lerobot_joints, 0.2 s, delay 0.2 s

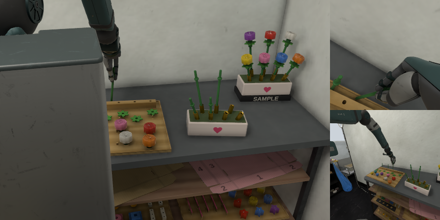R joints 19 75 71 -3 0, 709 -211 131, 0 0 -100, 94 -33 0, 0, tips 16 38 125, 24 50 126, 7 54 126. Torso joints 936. Base. Camera -433 -96 669, 83 -23 -51, -26 -97 2
{"j1.pos": 19.3, "j2.pos": 75.1, "j3.pos": 70.5, "j4.pos": -2.7, "j5.pos": 0.0, "grip.pos": 0, "thumb_x.pos": 15.8, "thumb_y.pos": 38.1, "thumb_z.pos": 124.8, "index_x.pos": 24.3, "index_y.pos": 50.5, "index_z.pos": 125.8, "middle_x.pos": 6.9, "middle_y.pos": 54.4, "middle_z.pos": 125.8, "t1.pos": 935.7, "forward.pos": 0.0, "left.pos": 0.0, "turn_left.pos": 0.0}

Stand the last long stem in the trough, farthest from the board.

{"j1.pos": 21.1, "j2.pos": 69.4, "j3.pos": 74.2, "j4.pos": -0.3, "j5.pos": 0.4, "grip.pos": 0, "thumb_x.pos": 15.7, "thumb_y.pos": 42.1, "thumb_z.pos": 123.8, "index_x.pos": 23.9, "index_y.pos": 48.7, "index_z.pos": 125.5, "middle_x.pos": 6.6, "middle_y.pos": 51.6, "middle_z.pos": 124.7, "t1.pos": 935.7, "forward.pos": 0.0, "left.pos": 0.0, "turn_left.pos": 0.0}
